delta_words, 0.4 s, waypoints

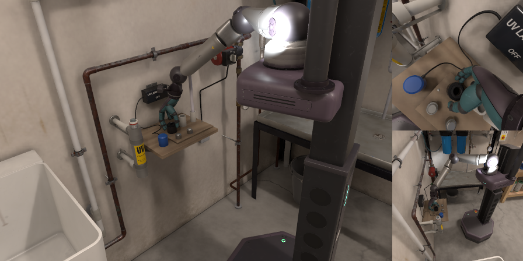R -153 627 1225, 21 92 -34, -77 37 53, 59, tips 15 10 124, 24 84 125, 6 84 125, -10 41 66, -21 39 60. Base. Camera 663, -3 47 88, 100 6 0

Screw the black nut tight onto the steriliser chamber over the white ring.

R down 1 tipaway 0 close 25t500513500i500487500m500487500r500500500l499500500
